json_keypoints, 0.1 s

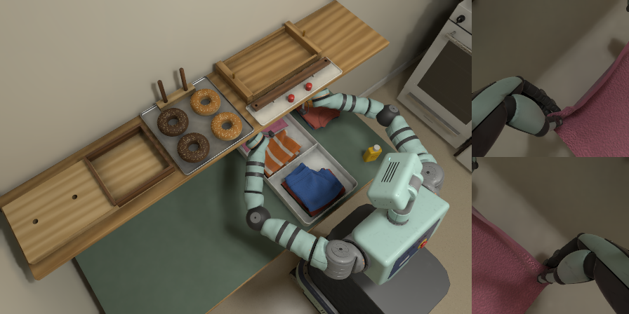R 784 -109 187, 54 20 -82, 80 17 57, 0, tips 12 33 106, 19 43 106, 5 43 107. L 785 102 187, 54 -20 -82, -80 17 -57, 1, tips 12 -33 103, 18 -46 105, 4 -47 105. Base. Camera 143 636 1473, 35 -27 -89, -62 -78 -1
{"right": {"points": [718.9, -132.4, 284.5, 776.0, -110.5, 180.8, 792.0, -107.1, 192.3], "thumb": [12.4, 33.2, 106.0], "index": [18.6, 43.4, 105.9], "middle": [5.3, 42.8, 107.1]}, "left": {"points": [719.8, 125.3, 285.4, 776.5, 103.4, 181.4, 793.0, 99.8, 193.2], "thumb": [12.4, -33.2, 103.3], "index": [17.6, -46.0, 104.5], "middle": [3.9, -46.8, 104.8]}, "base": [0.0, 0.0, 0.000]}

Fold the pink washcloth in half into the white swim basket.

{"right": {"points": [718.6, -132.6, 284.8, 775.8, -110.8, 181.1, 791.8, -107.4, 192.6], "thumb": [14.9, 59.8, 95.4], "index": [15.8, 26.0, 98.1], "middle": [4.2, 32.4, 101.1]}, "left": {"points": [719.4, 125.5, 285.7, 776.2, 103.7, 181.8, 792.6, 100.2, 193.6], "thumb": [14.7, -48.0, 97.3], "index": [16.8, -35.1, 99.8], "middle": [4.1, -41.7, 102.3]}, "base": [0.1, -0.1, 0.000]}
